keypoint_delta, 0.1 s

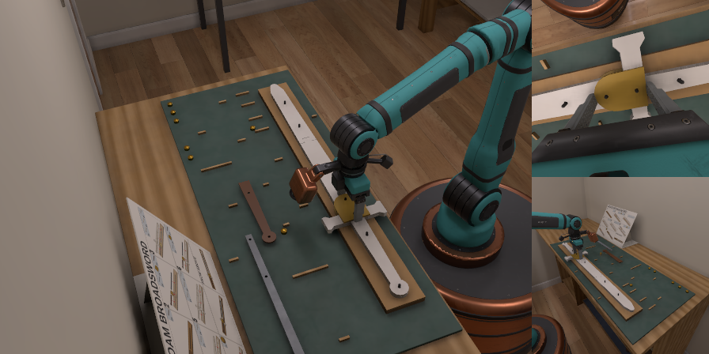R 150 1113 1019, 1 100 0, 34 0 -94, 86. Base. Camera 1167, -4 70 71, 100 5 0

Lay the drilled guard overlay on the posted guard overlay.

R500500501495500513504500486 B500500500
